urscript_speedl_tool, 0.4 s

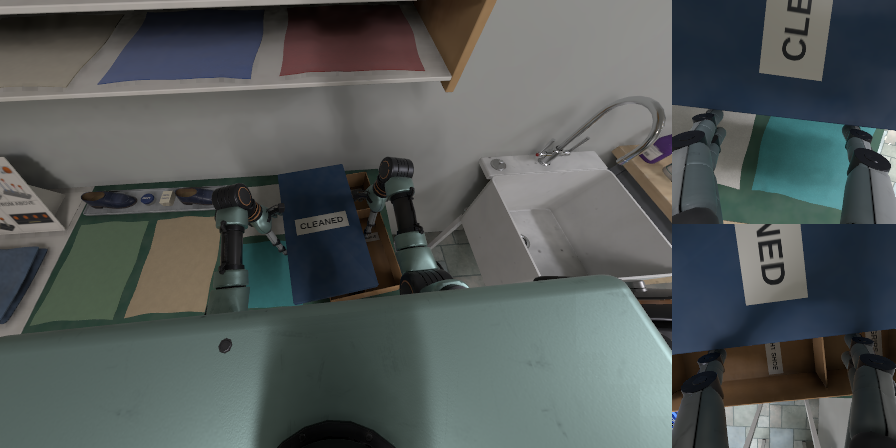R 93 694 384, -29 96 -6, -14 2 99, 126, tips 0 -75 146, 12 74 147, -12 74 147. L -189 695 322, 29 95 6, 28 -3 -96, 126, tips 0 75 146, 12 -74 147, -12 -74 147. Base. Head -6 63. Camera 835, 0 89 45, 100 0 0

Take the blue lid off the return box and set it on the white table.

speedl(in_tool([0.000, 0.000, 0.000, 0.00, 0.00, 0.00]), a=5) # right
rq_move(0) # right
set_thumb([0.000, -0.002, -0.003]) # right
set_index([0.000, 0.000, 0.000]) # right
set_middle([0.000, 0.000, 0.000]) # right
speedl(in_tool([0.000, 0.000, 0.000, 0.00, 0.00, 0.00]), a=5) # left
rq_move(0) # left
set_thumb([0.000, 0.000, 0.000]) # left
set_index([0.000, 0.000, 0.000]) # left
set_middle([0.000, 0.000, 0.000]) # left
set_base([0.000, 0.009, 0.000])
set_head([0.00, 0.00])
